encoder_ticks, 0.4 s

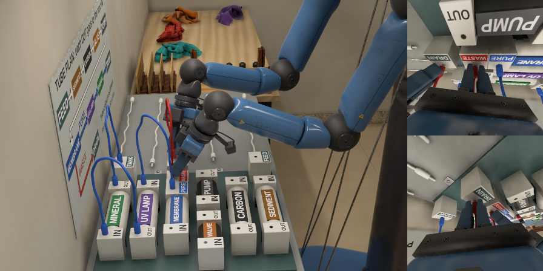R joints -16 22 89 16 -84 -31, 611 5 101, 33 39 -86, -76 64 0, 13. L joints -9 16 96 8 -83 -15, 621 102 101, 46 -22 -86, 42 91 0, 13. Torso joints 726. Base. Camera 770 1288 848, -16 -86 -48, -98 20 -3
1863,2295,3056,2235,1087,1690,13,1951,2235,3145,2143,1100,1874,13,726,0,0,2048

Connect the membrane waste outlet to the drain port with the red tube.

1871,2310,3017,2253,1080,1637,0,1963,2246,3116,2171,1092,1820,0,725,0,0,2048
